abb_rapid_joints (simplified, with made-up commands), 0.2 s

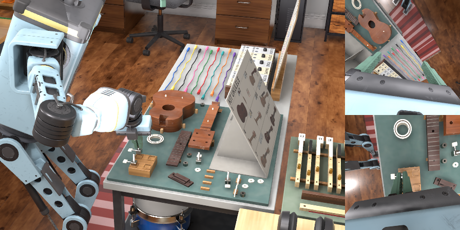R joints 108 77 -104 139 -103 58 -23, 335 -245 889, 11 33 -94, 99 -9 8, 4. L joints 151 58 -90 114 123 -110 87, 366 282 1210, 0 0 -100, -42 91 0, 110. Torso joints 436. Base. Camera 494 -1782 1878, -3 87 -49, 100 4 1
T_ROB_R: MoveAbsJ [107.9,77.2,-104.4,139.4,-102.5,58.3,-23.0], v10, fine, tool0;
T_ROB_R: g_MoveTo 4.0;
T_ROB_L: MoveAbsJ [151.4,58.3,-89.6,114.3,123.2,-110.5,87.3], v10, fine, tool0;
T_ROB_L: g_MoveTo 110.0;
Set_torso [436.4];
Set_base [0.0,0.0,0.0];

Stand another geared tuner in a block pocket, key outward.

T_ROB_R: MoveAbsJ [106.7,76.8,-104.9,138.9,-104.1,57.2,-22.8], v30, fine, tool0;
T_ROB_R: g_MoveTo 0.0;
Set_base [-0.1,0.1,0.0];
